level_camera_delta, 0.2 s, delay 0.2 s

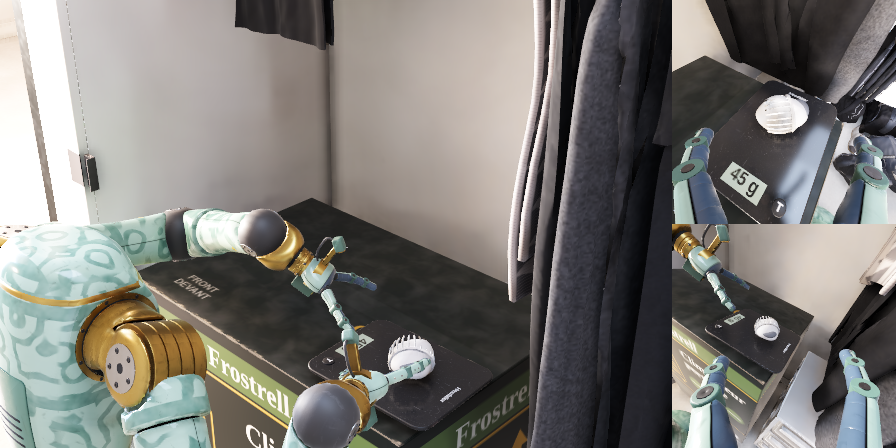R 46 645 888, 38 30 88, 90 -34 -27, 83, tips 0 -50 96, 0 49 97. L 26 689 1091, 79 56 -24, -29 0 -96, 83, tips 0 58 91, 0 -58 92. Camera 1691, -1 46 89, 100 2 0

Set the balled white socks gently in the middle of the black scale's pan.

R500500500500500500500 L493490502500500500500t500500500i500499499
